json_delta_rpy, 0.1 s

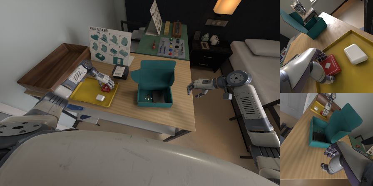R 498 -257 1028, -1 0 -100, 34 94 0, 31, tips 15 24 124, 21 70 125, 4 70 126, -12 70 122, -27 72 109. L 523 377 900, 0 0 -100, 3 100 0, 67, tips 15 -4 125, 21 -86 125, 4 -86 125, -12 -89 122, -26 -83 111. Base. Head 11 57. Camera 118 14 1542, 53 11 -84, 20 -98 0

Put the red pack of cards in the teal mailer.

{"left": {"grip": 0.63, "thumb": {"thumb_x": 0.0, "thumb_y": -1.5, "thumb_z": 0.0}, "index": {"index_x": 0.0, "index_y": 1.4, "index_z": 0.0}, "middle": {"middle_x": 0.0, "middle_y": 1.5, "middle_z": 0.0}, "ring": {"ring_x": 0.0, "ring_y": 1.2, "ring_z": 0.0}, "little": {"little_x": -0.2, "little_y": -1.4, "little_z": -0.1}}}
